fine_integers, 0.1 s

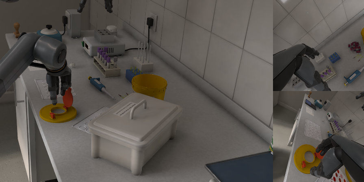R 412 -193 90, 3 2 -100, 45 89 3, 47, tips 17 15 124, 26 78 125, 6 79 125, -13 40 66. L 625 90 302, 0 0 -100, -100 0 0, 96, tips 17 13 122, 29 -106 123, 6 -107 125, -18 -107 121. Camera 170 -1308 652, 39 82 -42, 92 -39 8
41235,-19282,9041,7211,30366,381,4710,1691,1516,12380,2641,7841,12479,560,7911,12489,-1311,4024,6648,62455,8953,30183,22216,-22210,-8,9600,1685,1264,12196,2906,-10598,12349,560,-10690,12459,-1799,-10703,12099

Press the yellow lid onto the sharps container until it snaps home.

40708,-19269,5928,6548,30523,388,5013,1696,1313,12416,2621,7968,12484,560,8050,12507,-1313,4026,6666,62478,8979,30160,22215,-22210,-10,9600,1685,1264,12196,2906,-10598,12349,560,-10689,12459,-1799,-10703,12099
